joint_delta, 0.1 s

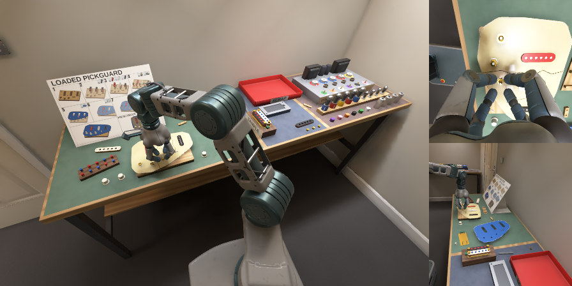R joints 16 -58 30 82 0 68 79, 548 245 58, 0 0 -100, 79 -61 0, 27, tips 0 -23 158, 23 0 157, 0 23 157, -23 0 157. Torso joints 475. Base. Head -13 47. Camera 18 144 647, 67 -16 -73, -23 -97 0

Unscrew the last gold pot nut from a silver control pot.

R483524491529492476776501t500500500i500500500m500501500r499500500
